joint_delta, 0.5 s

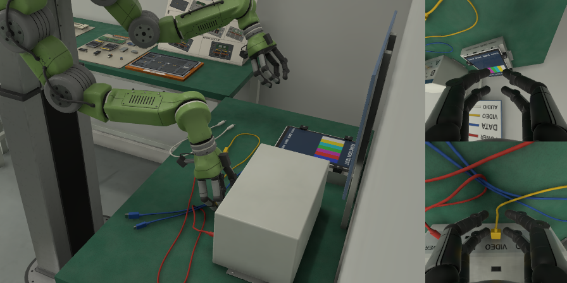R joints -8 -6 28 73 23 -87 -56, 556 -142 39, 37 0 -93, -1 100 0, 27, tips 18 -20 147, 18 23 147, -18 21 147, -18 -20 147. L joints 28 -23 51 82 61 -98 -106, 543 296 193, 62 -25 -75, 37 93 0, 20, tips 18 18 146, 18 -18 146, -18 -18 146, -18 18 146. Torso joints 826. Base. Camera 860 -959 769, -32 78 -54, 91 40 3

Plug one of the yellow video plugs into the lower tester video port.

R499470510527503492504495t500500500i500496500m500499500r500500500 Lt500500500i500500500m500500500r500500500
